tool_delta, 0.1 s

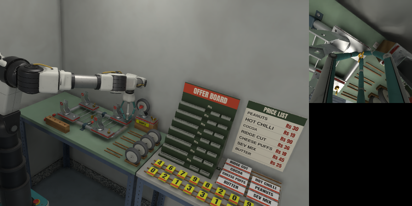R -73 920 1530, -1 100 0, 90 0 -44, 16, tips 0 -14 199, 14 7 199, -10 9 199. Base. Camera 981, 6 45 89, 99 -13 0

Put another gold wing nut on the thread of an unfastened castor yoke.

R500500501500500501503t500499500i501501500m498500500
